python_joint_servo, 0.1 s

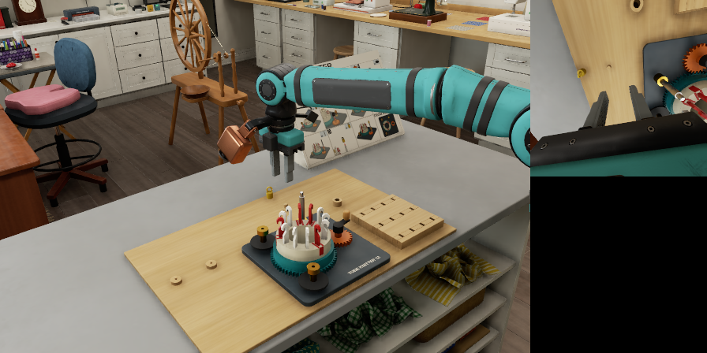R joints -14 9 86 0 84 -78, 735 165 124, 0 1 -100, -100 -2 0, 36. Camera -82 839 674, 71 -54 -46, -63 -78 -5
arm.servo_j([-0.237, 0.162, 1.505, 0.007, 1.471, -1.356])
arm.gripper.move(0.036)

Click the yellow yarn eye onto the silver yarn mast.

arm.servo_j([-0.197, 0.267, 1.439, -0.003, 1.435, -1.408])
